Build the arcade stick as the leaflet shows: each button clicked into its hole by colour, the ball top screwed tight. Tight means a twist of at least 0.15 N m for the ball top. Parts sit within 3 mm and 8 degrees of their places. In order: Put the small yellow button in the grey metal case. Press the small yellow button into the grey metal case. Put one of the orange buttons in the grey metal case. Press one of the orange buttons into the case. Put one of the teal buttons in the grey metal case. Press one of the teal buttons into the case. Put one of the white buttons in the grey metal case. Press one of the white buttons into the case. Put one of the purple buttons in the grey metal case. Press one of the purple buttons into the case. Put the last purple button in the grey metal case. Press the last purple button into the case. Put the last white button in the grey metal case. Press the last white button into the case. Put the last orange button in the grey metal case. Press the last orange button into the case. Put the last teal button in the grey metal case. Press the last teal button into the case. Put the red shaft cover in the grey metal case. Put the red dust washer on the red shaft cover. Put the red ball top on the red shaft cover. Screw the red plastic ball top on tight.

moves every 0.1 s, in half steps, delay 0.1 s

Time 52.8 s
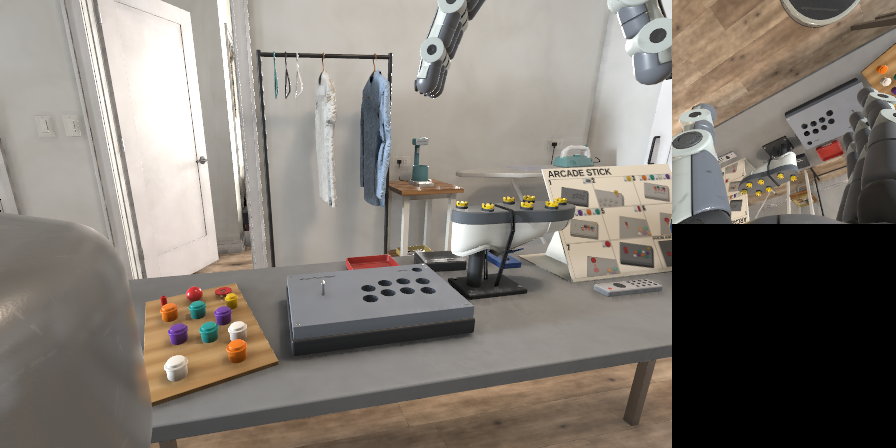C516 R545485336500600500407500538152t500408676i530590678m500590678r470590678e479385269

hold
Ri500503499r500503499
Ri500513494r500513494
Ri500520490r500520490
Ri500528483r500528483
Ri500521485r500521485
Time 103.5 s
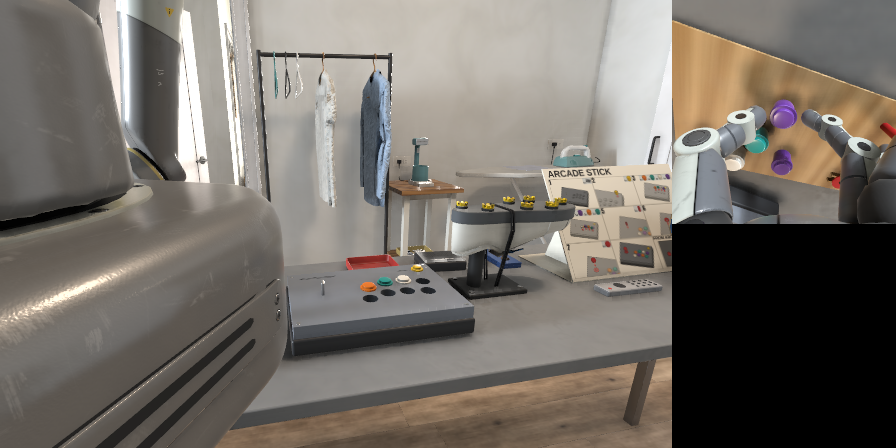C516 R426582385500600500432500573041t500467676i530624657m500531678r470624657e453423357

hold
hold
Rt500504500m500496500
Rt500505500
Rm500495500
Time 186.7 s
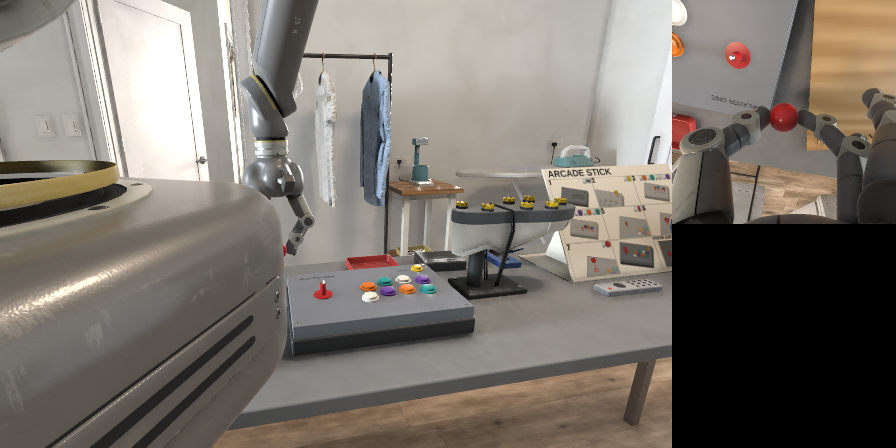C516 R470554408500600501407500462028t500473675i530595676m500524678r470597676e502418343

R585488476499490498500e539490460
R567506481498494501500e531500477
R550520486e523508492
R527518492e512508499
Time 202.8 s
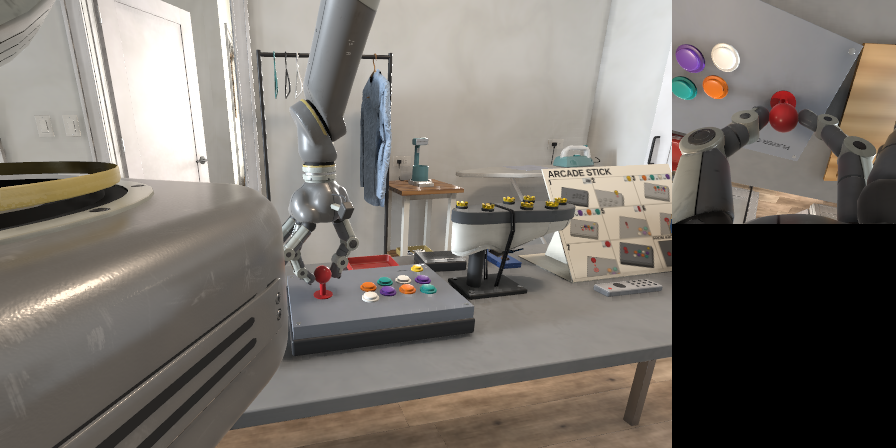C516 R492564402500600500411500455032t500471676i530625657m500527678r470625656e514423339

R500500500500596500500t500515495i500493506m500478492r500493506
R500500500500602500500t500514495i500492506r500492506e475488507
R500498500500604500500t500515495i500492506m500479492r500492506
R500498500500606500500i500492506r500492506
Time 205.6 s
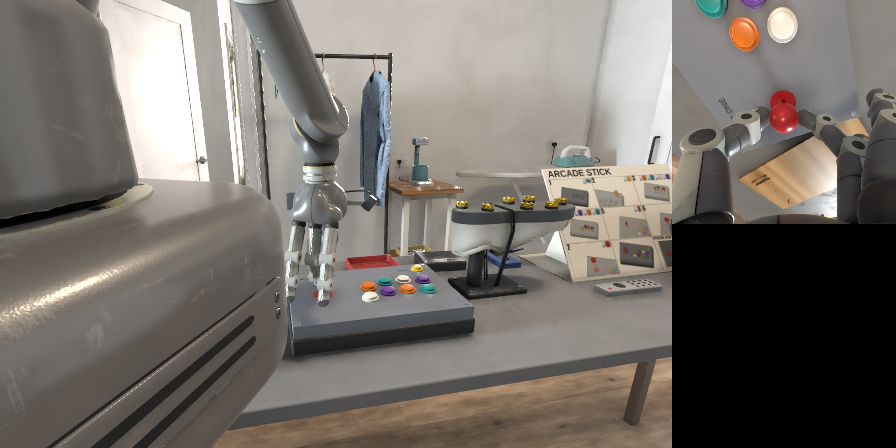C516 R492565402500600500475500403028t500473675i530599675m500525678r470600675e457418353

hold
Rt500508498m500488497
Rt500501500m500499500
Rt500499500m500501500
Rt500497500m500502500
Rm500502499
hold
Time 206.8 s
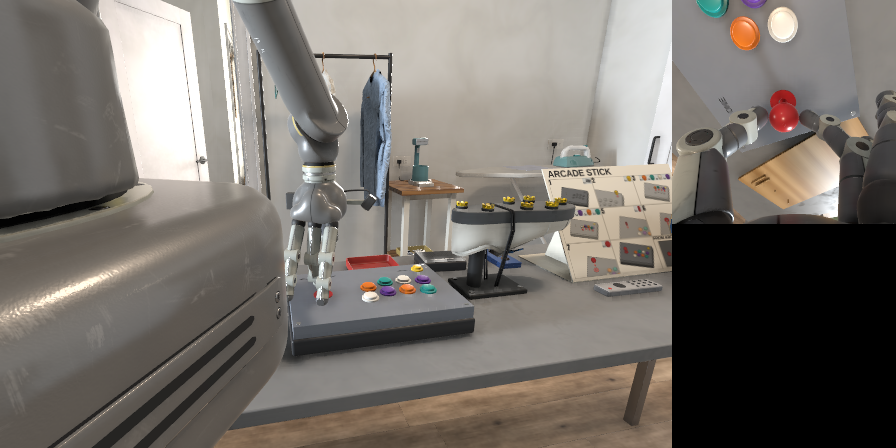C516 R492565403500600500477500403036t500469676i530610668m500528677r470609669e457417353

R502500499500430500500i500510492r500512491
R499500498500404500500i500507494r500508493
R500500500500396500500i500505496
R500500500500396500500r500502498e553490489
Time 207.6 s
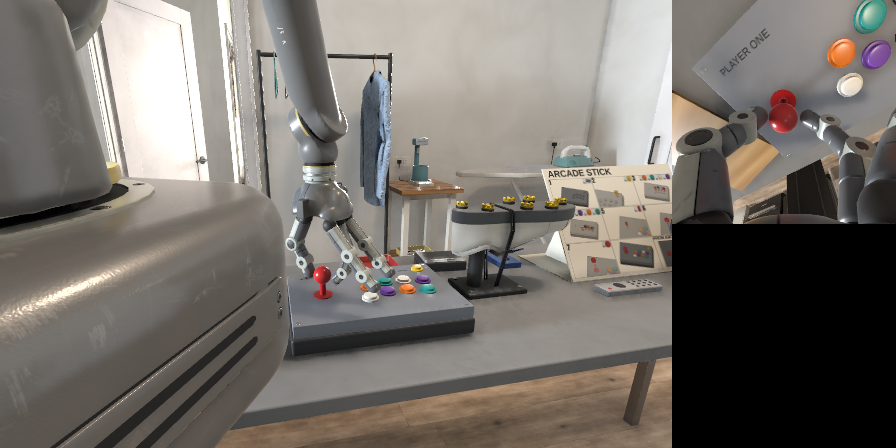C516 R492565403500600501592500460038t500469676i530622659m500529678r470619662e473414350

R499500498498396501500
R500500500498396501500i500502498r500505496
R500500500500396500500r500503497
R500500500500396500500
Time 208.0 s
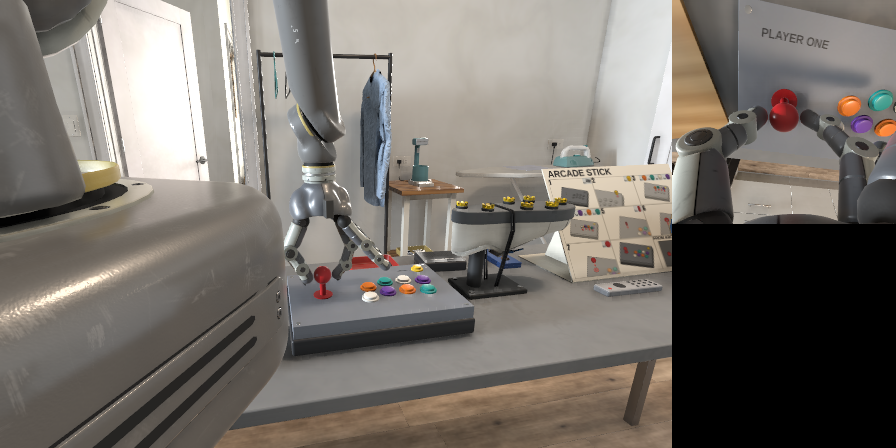C516 R492565402500600500596500530038t500469676i530625657m500529678r470620662e482414348

R500500500498396501500r500505496
R500500500498396501500r500505496
R500500500501396502500e548508487
R499500498501396502500r500503497
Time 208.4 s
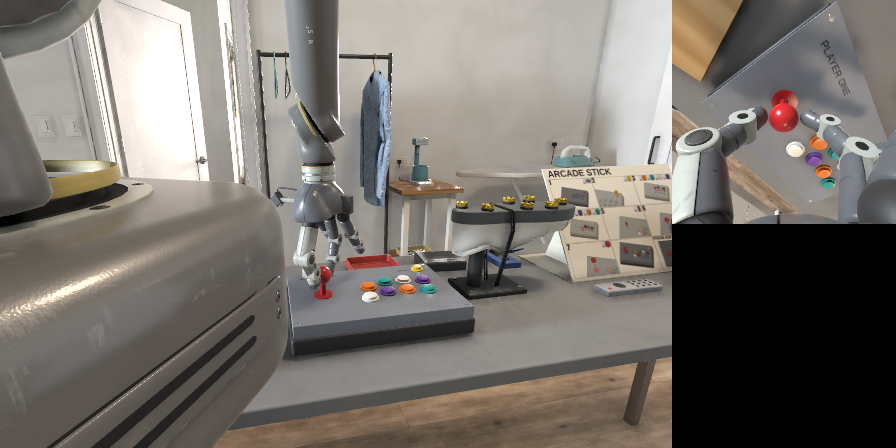C516 R492565403501600500535500594038t500469676i530625657m500529678r470623659e490415346

R502500499500396500500
R500500500500396500500
R500500500498396501500
R500500500500396500500
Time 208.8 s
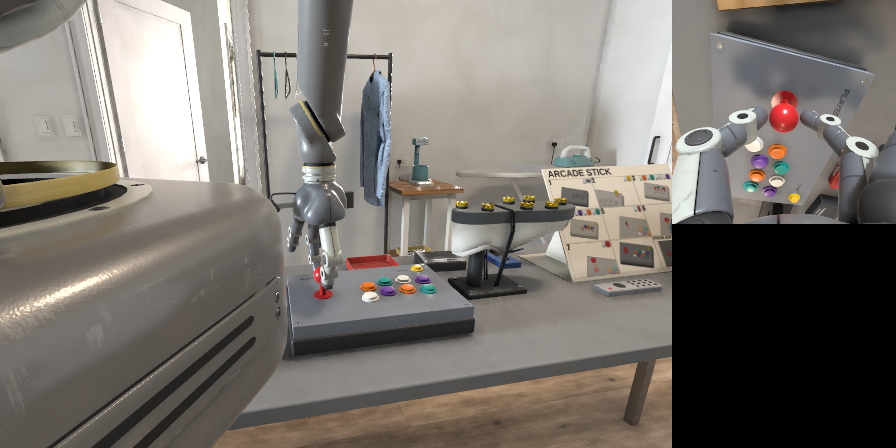C516 R492565402500600500456500590038t500469676i530625657m500529678r470624657e499417343

R500500500500396500500
R500500500500396500500
R500500500500394500500
R500500500500396500500e537518490
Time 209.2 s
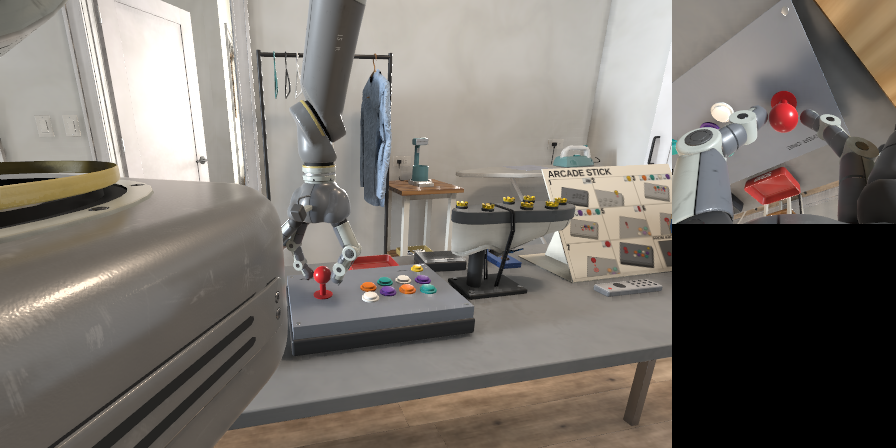C516 R492565403500600500404500530038t500469676i530625657m500529678r470625657e507419341

R500500500500398500500
R502500499500414500500t500505500m500494500
R500500500500446500500
R498500501500476500500t500505500m500494500
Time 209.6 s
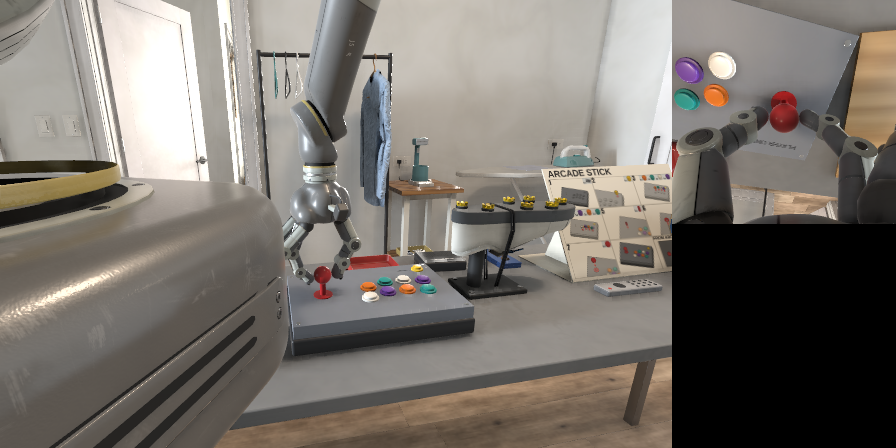C516 R492565402500600500408500461034t500470676i530625657m500527678r470625657e514423339

Rt500502499m500496498
R500500500500516500500t500507497i500495504m500488495r500495504
R500500500500556500500t500513495i500493506m500480492r500493506
R500500500500590500500t500515495i500493506m500478492r500493506
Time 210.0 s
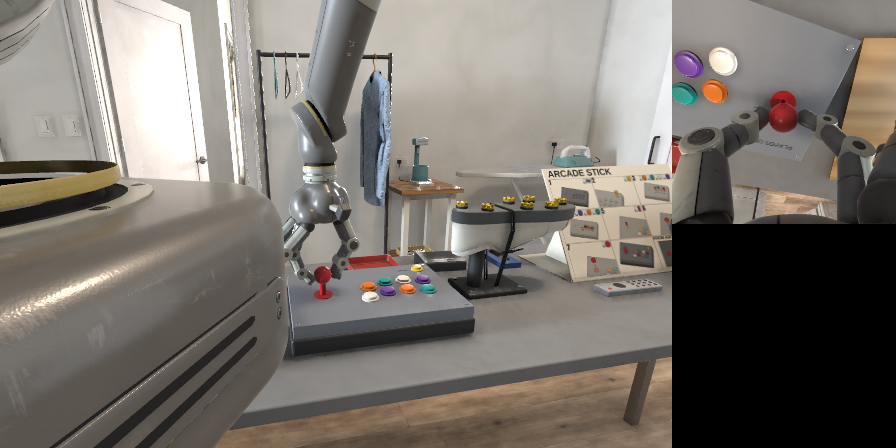C516 R492565402500600500406500465030t500472676i530622659m500525678r470622659e514423339

R500498500500604500500i500492506r500492506
R500498500500604500500i500492506r500492506
R500498500500606500500i500492506r500492506e471488508
R500498500500608500500i500492505r500492505
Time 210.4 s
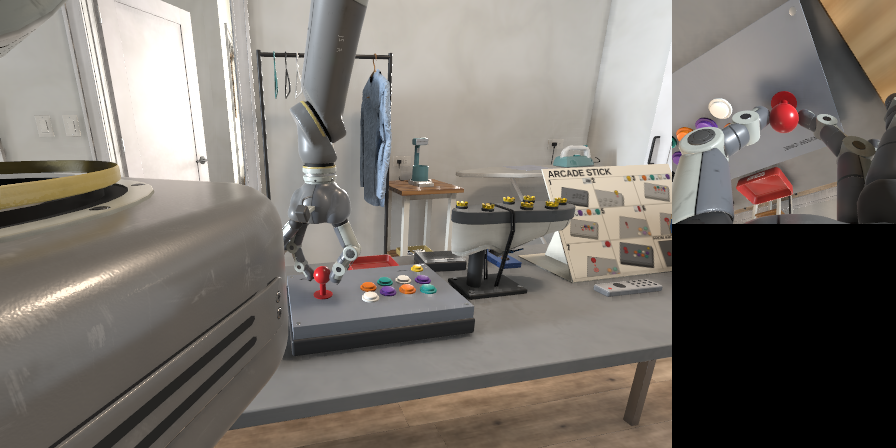C516 R492565402500600500409500542029t500473675i530613666m500525678r470613666e508420341

R500498500500608500500i500492505r500492505
R500498500500608500500i500492505r500492505
R500498500500608500500i500492505r500492505
R500498500500608500500
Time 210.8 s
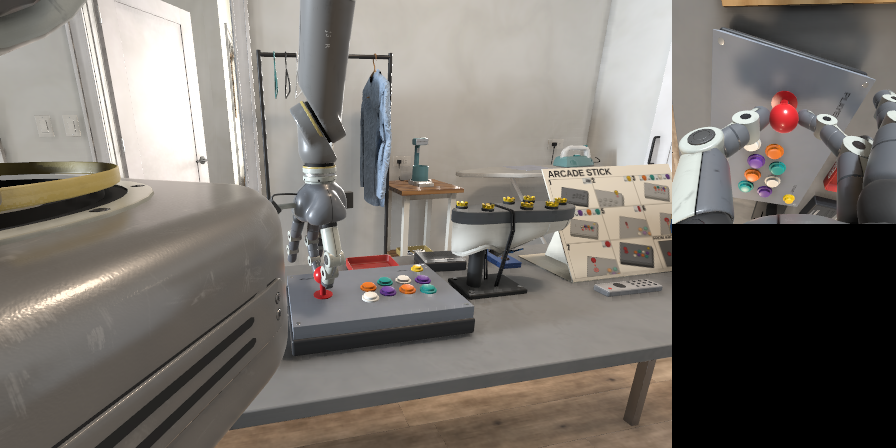C516 R492565402500600500470500595029t500473675i530604672m500525678r470604672e500417343

R500498500500606500500
R499498498500606500500
R499498498500608500500e465492508
R500498500500608500500
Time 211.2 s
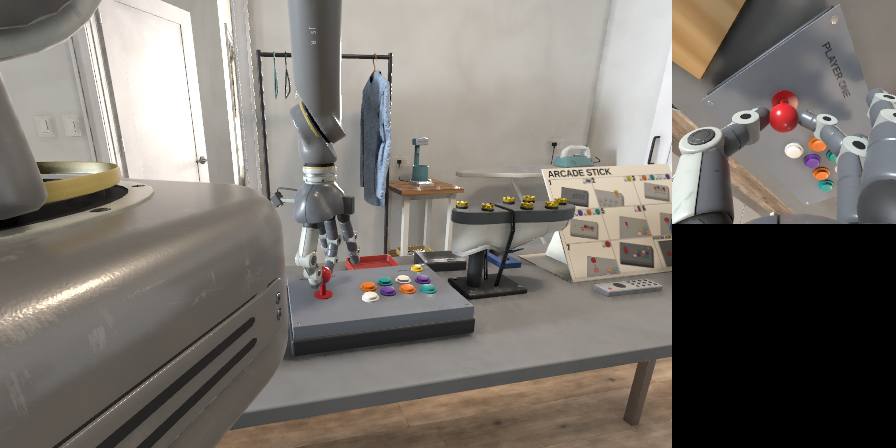C516 R492565403500600500551500586029t500473675i530599675m500525678r470599675e491415345

R500498500500608500500
R499498498500608500500
R499498498500608500500
R499498498500606500500
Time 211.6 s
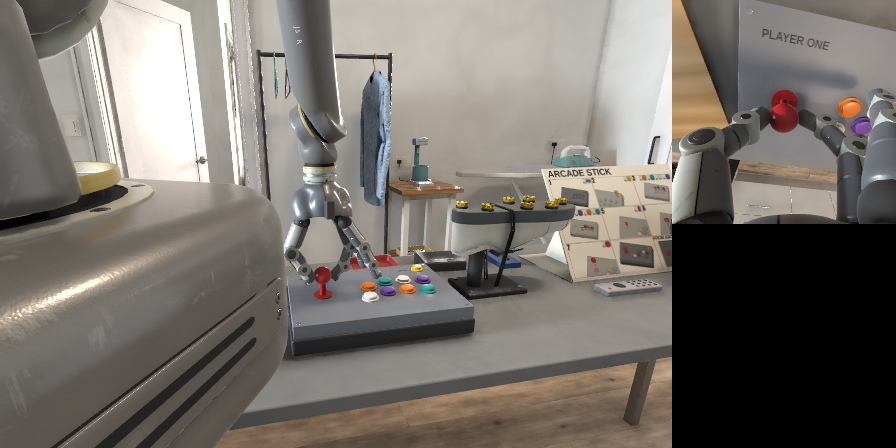C516 R492565403500600500595500530029t500473675i530599675m500525678r470599675e483414347

R500498500500606500500
R500498500500608500500e461502509
R499498498500608500500
R499498498500606500500
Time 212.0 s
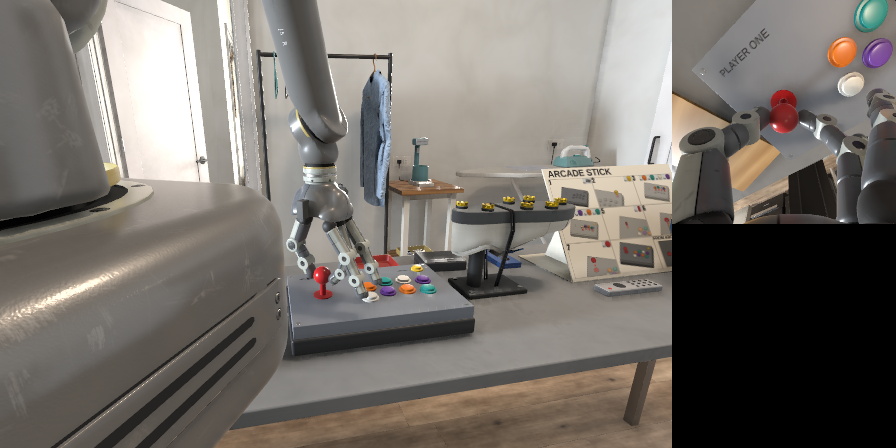C516 R492565402500600501581500441029t500473675i530599675m500525678r470599675e474414350

R500498500500608500500
R500496500500608500500
R500496500500608500500e455510509
R500498500500596500500
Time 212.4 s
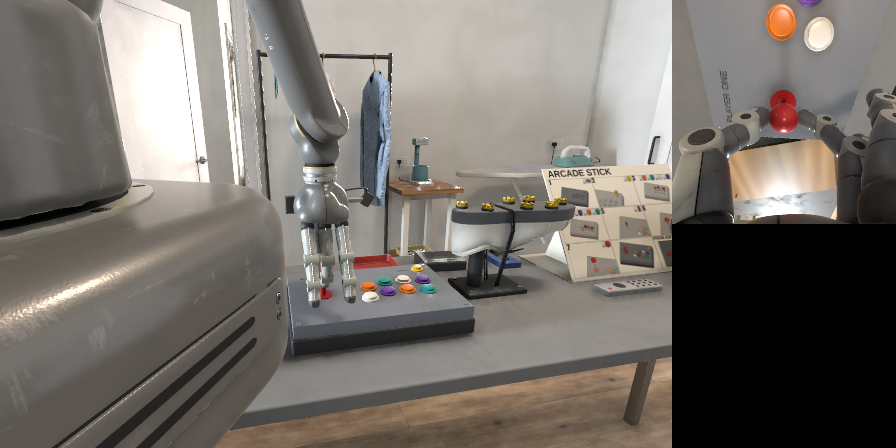C516 R492565402500600500510500401029t500473675i530599675m500525678r470599675e463416352

R500496500500556500500
hold
hold
hold
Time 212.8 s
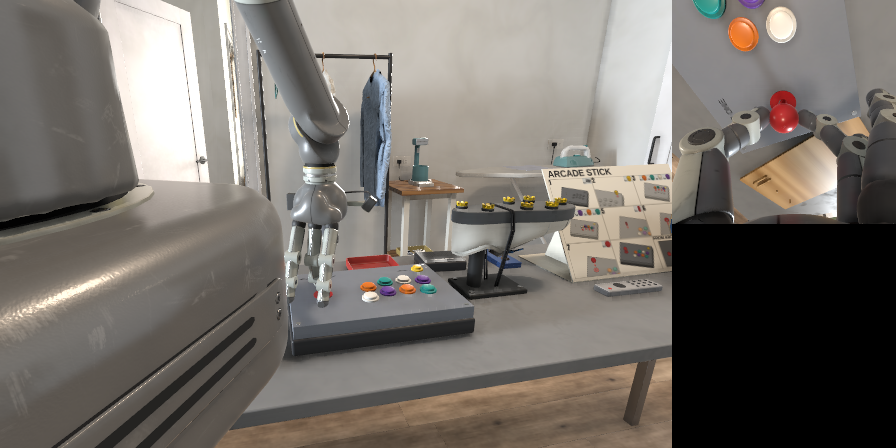C516 R492565402500600500475500403029t500473675i530599675m500525678r470599675e458417353

hold
R500496500500500500500
R500494500
hold
R500494500
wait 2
Rt500510497m500485495
Rt500503499m500495499
Rt500499500m500501500
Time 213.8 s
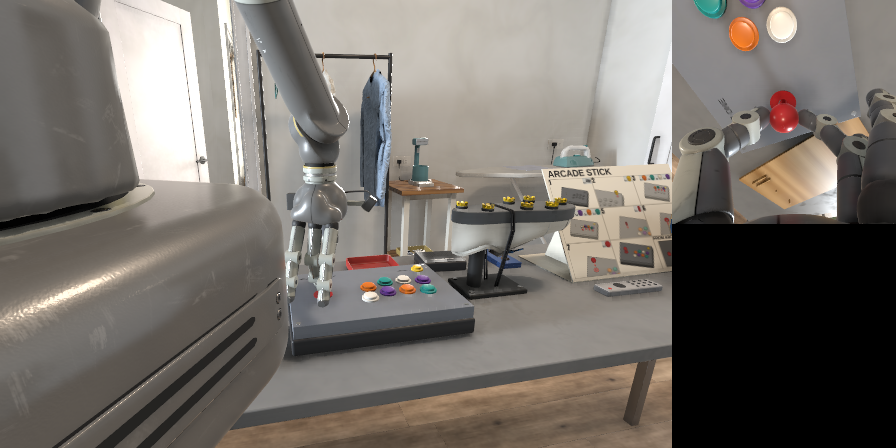C516 R492565402500600500475500403030t500472675i530599675m500525678r470599675e458417353

Rt500498500m500502500
Rt500497500m500502499
hold
hold
Ri500503498r500503498
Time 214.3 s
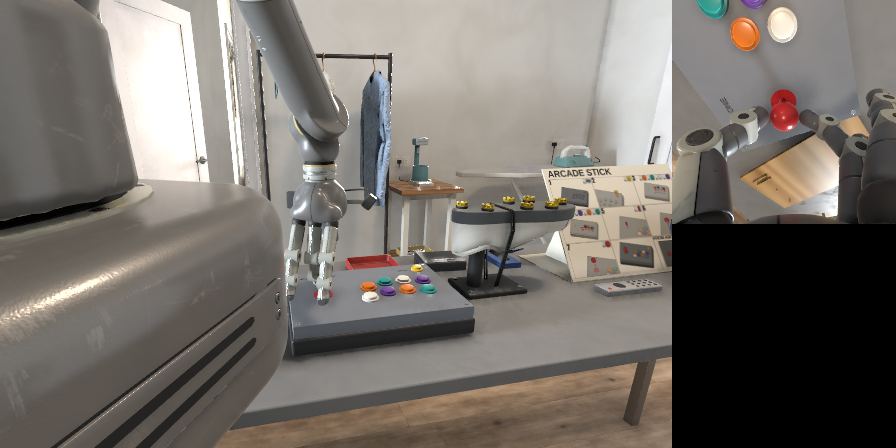C516 R492564403500600500475500403036t500469676i530599675m500528678r470599675e458417353

R499500498500498500500i500514492m500501500r500514491
R500500500500492500500i500519487r500519487
R500502500500476500500i500517488r500518487
R500502500500442500500t500499500i500509492r500513490
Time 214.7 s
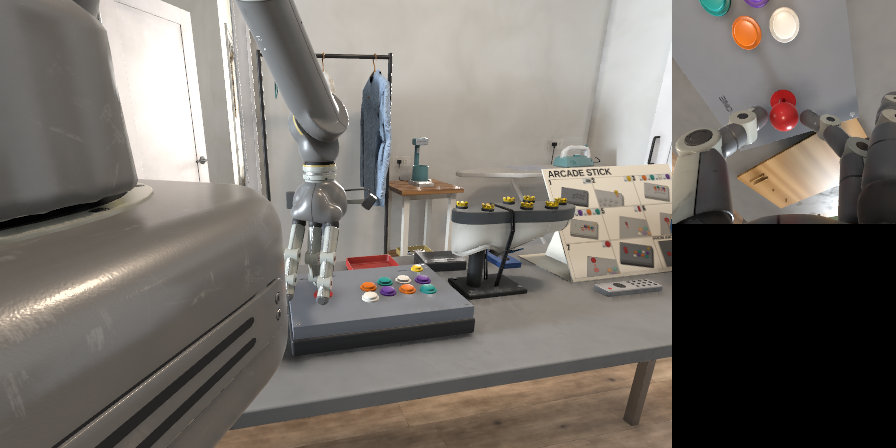C516 R492564402500600500480500402037t500469676i530613667m500529678r470613666e458417353

R500500500500410500500i500508493r500508494
R502498499500396500500i500509492r500505496
R502500499500394500500i500508493e551490490
R500500500500396500500
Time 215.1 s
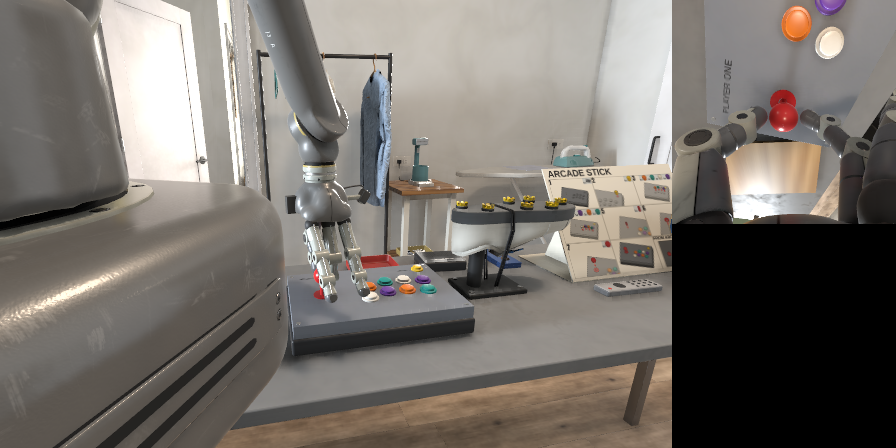C516 R492565402500600500547500412038t500468676i530618663m500529678r470624658e465415351

R500498500500396500500i500503497
R499500498500396500500i500503497
R499500498500396500500
R500500500498396501500i500503497
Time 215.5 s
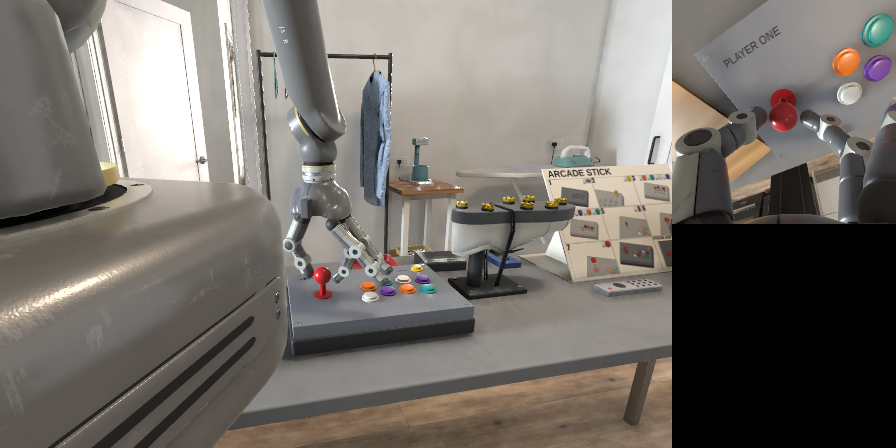C516 R492565402501600500596499473038t500468676i530619662m500529678r470624657e475414349

R500500500498396501500i500506495
R500500500501394502500
R500500500501396502500i500507493e551504488
R500500500500396500500i500503497
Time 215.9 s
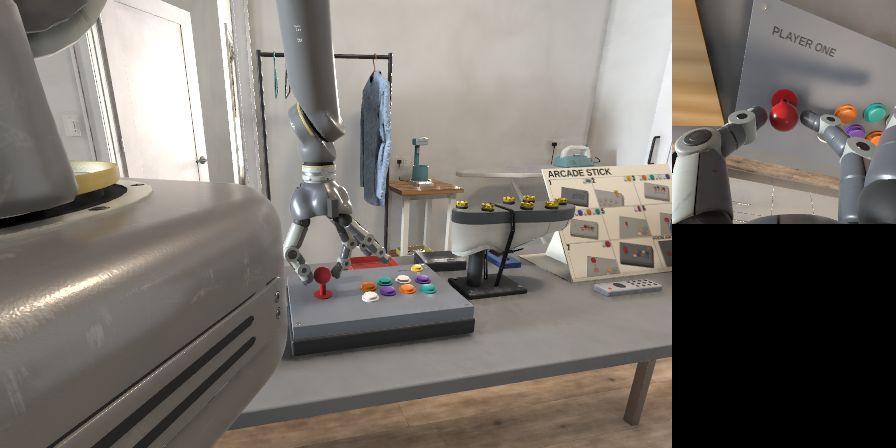C516 R492565403500600500585500552038t500468676i530623659m500529678r470624657e483414347

R500500500500396500500i500502498
R499500498498396501500
R501500498498396501500i500505496
R502500499500396500500
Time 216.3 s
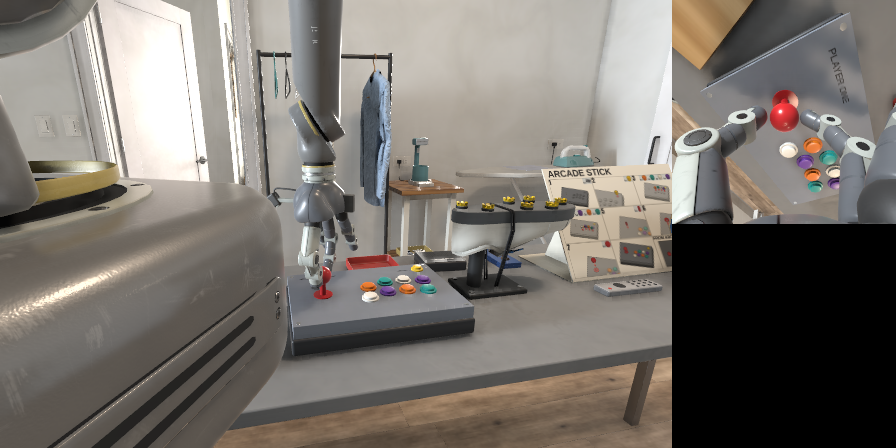C516 R492565402500600500521500598038t500468676i530622659m500529678r470624657e493415345

R500500500500396500500i500502498
R500500500500396500500
R500500500500396500500
R500500500498396501500e542516488
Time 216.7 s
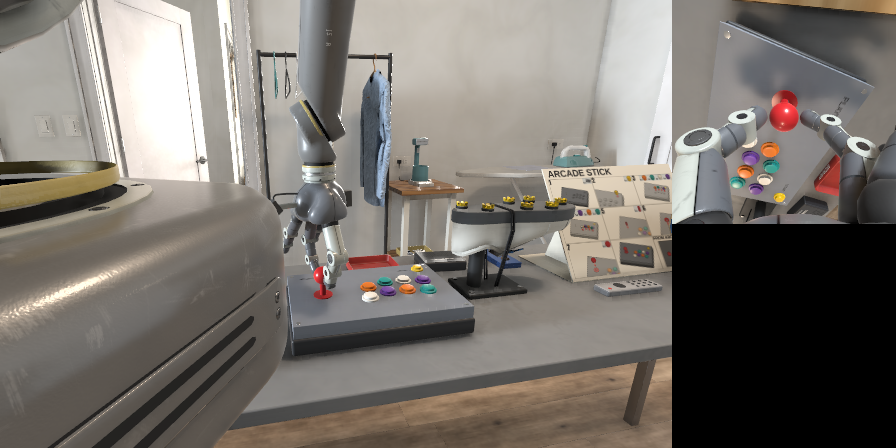C516 R492565402500600501444500583038t500468676i530625656m500529678r470624657e501417343

R500500500500394500500
R500500500500396500500
R500500500500396500500
R500500500500398500500
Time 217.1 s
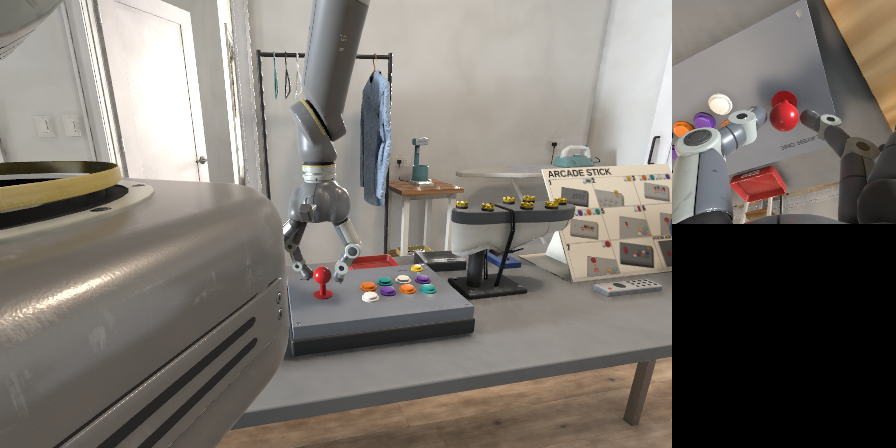C516 R492564402500600500401500516038t500468676i530625656m500529678r470624657e509420340

R500500500500406500500t500504500m500497500
R500500500500436500500t500505500m500496500
R500500500500468500500
R500500500500488500500t500499500m500496500
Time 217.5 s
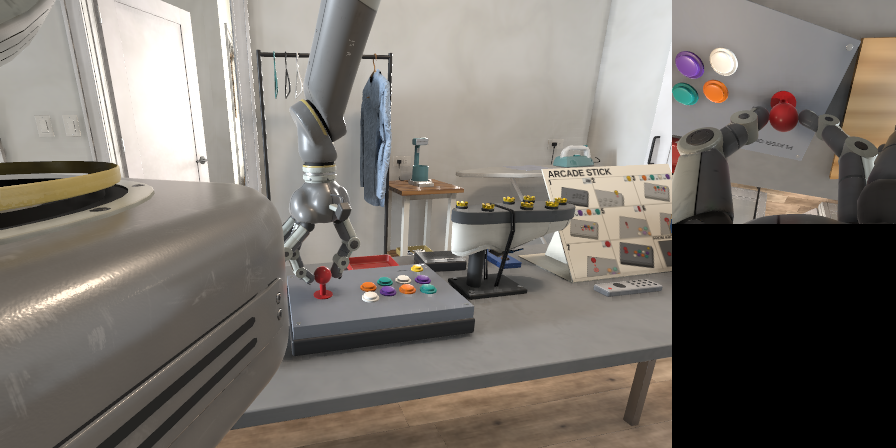C516 R492565402500600500409500458033t500471676i530625656m500527678r470624657e514423339

R500500500500506500500t500502499i500499501
R500500500500544500500t500508498i500495505m500489497r500495504
R500500500500584500500t500514496i500493506m500482494r500493506
R500500500500602500500t500514495i500493506m500479492r500492506e477488508
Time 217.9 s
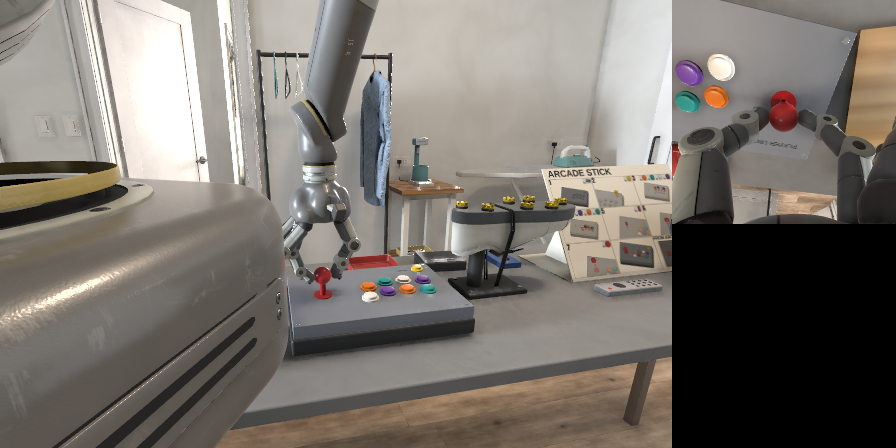C516 R492565402500600500403500477030t500472675i530623659m500525678r470622659e513423339

R500500500500604500500t500515495i500492506m500478492r500492506
R500498500500604500500i500492506r500492506
R500498500500606500500i500492506r500492505
R500498500500608500500i500492505r500492505
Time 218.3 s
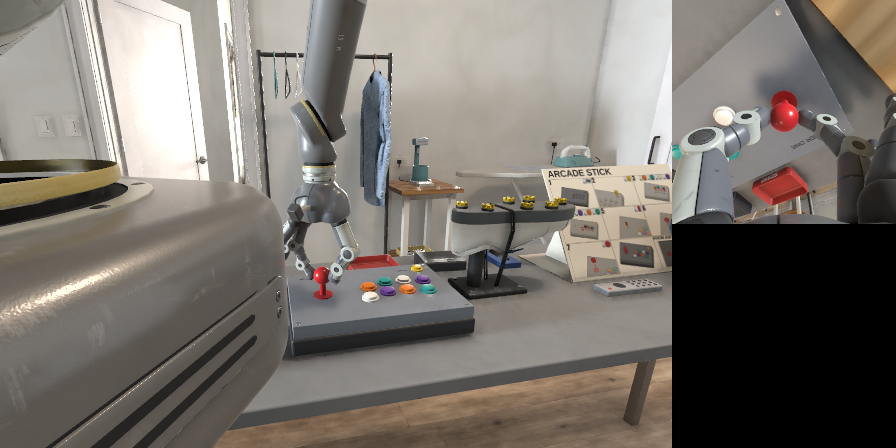C516 R492565402500600500416500554028t500473675i530613666m500525678r470612666e507420341

R500498500500608500500i500492505r500492505
R500498500500608500500i500494504r500492505
R500498500500608500500i500493504r500492505
R500498500500608500500i500495502r500492504
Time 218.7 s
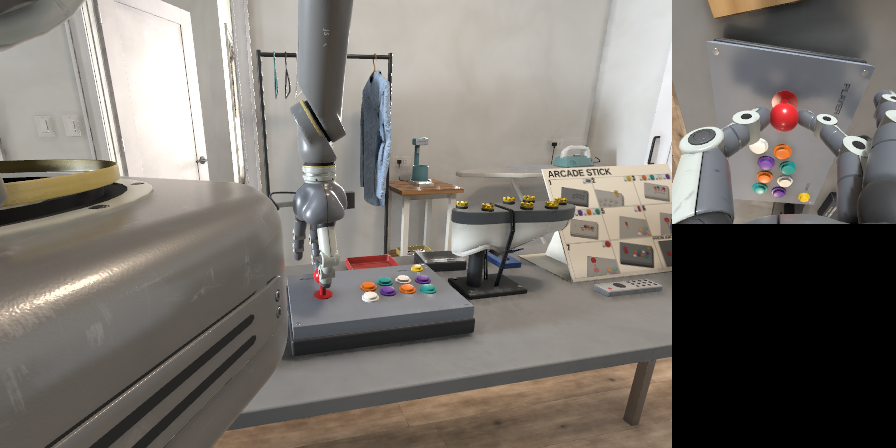C516 R492565402500600500484500599028t500473675i530605672m500525678r470603672e499417343

R500498500500608500500
R500498500500608500500t500514496i500497501e465494508
R502498499500608500500i500495502r500498501
R502498499500608500500
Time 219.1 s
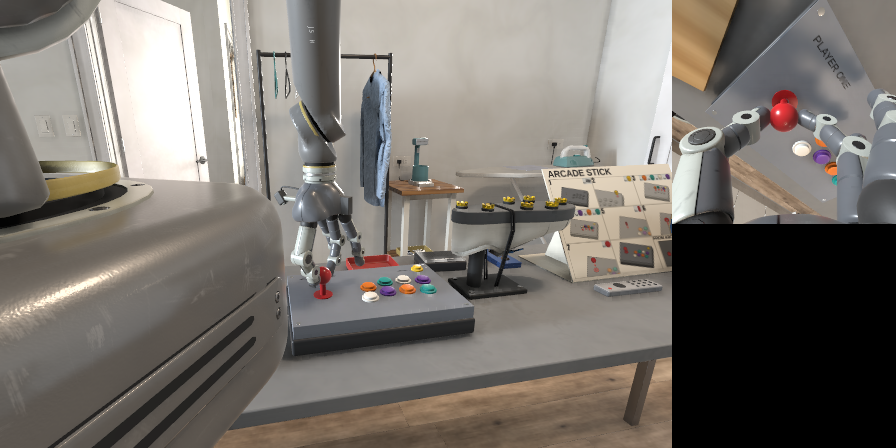C516 R492565403500600500563500578028t500473675i530599674m500525678r470596676e491415346

R500498500499608498500
R499498498499608498500
R499498498500606500500
R499498498500606500500
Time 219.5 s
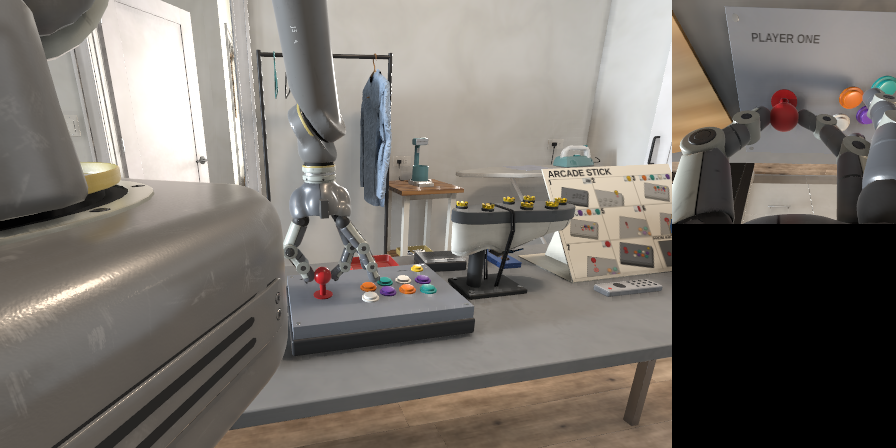C516 R492565403500600500600500505028t500473676i530595676m500525678r470595676e481414348

R501498498500608500500e463500508
R499498498500608500500
R499498498500608500500
R500498500499608498500
